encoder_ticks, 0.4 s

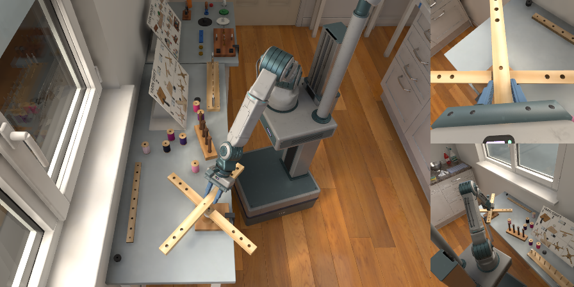R joints -50 41 -12 109 124 3 67, 528 382 884, 45 30 -84, 55 -83 -1, 36. Torso joints 539. Base. Camera 701 989 2065, -18 -58 -79, -96 29 0
1481,2513,1913,3292,3456,2087,2806,36,539,0,0,2048

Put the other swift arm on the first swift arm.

1370,2529,1817,3308,3529,2100,2836,0,539,0,0,2048
